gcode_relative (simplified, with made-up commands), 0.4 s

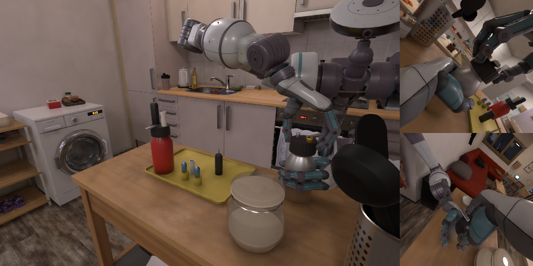R 540 -194 180, 2 -1 -100, 28 96 -1, 59, tips 22 16 153, 29 94 155, 6 97 154. L 548 -235 82, -2 -100 -8, -100 2 1, 43, tips 23 -22 152, 30 -89 154, 6 -83 153. Base. Camera 1152 -271 409, -88 -33 -34, -34 94 -3

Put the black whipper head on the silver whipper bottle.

T1 G91 G1 X2.4 Y2.3 Z-0.4 A0.2 B-0.3 C-26.3 S43.2
T2 G91 G1 X0.0 Y0.0 Z0.0 A0.0 B0.0 C0.0 S28.2
